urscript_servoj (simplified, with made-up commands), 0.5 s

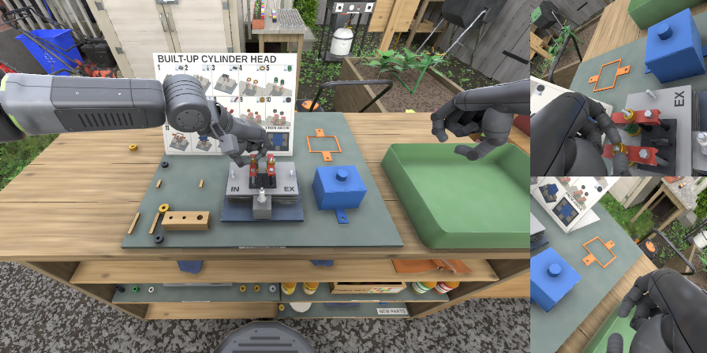R joints 145 80 -115 121 95 -77 27, 369 -327 248, 0 -1 -100, 97 26 -1, 9, tips 17 29 107, 18 64 108, 6 44 74, -10 40 66, -21 39 59. L joints 112 35 -109 106 88 -40 20, 465 29 126, 7 -2 -100, -58 81 -6, 3, tips 17 -34 106, 19 -58 108, 6 -45 62, -10 -43 56, -22 -42 50. Torso joints 272. Base. Head 0 45. Camera 71 -3 495, 68 0 -73, 0 -100 0
right: servoj([2.5360, 1.4011, -2.0029, 2.1161, 1.6624, -1.3362, 0.4674])
right: rq_move(230)
right: set_thumb([0.017, 0.029, 0.107])
right: set_index([0.018, 0.064, 0.108])
right: set_middle([0.006, 0.044, 0.074])
right: set_ring([-0.010, 0.040, 0.066])
right: set_little([-0.021, 0.039, 0.059])
left: servoj([1.9468, 0.6099, -1.9090, 1.8492, 1.5283, -0.6923, 0.3520])
left: rq_move(247)
left: set_thumb([0.017, -0.034, 0.106])
left: set_index([0.019, -0.058, 0.108])
left: set_middle([0.006, -0.045, 0.062])
left: set_ring([-0.010, -0.043, 0.056])
left: set_little([-0.022, -0.042, 0.050])
set_torso([0.272])
set_base([0.000, 0.000, 0.0000])
set_head([0.0005, 0.7867])

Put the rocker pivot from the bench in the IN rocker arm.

right: rq_move(231)
right: set_middle([0.006, 0.043, 0.073])
left: servoj([1.9378, 0.6086, -1.9119, 1.8474, 1.5182, -0.6861, 0.3542])
left: rq_move(255)
left: set_thumb([0.018, -0.040, 0.102])
left: set_index([0.020, -0.050, 0.103])
left: set_middle([0.006, -0.044, 0.063])
left: set_little([-0.021, -0.042, 0.051])
set_base([0.000, 0.000, -0.0003])
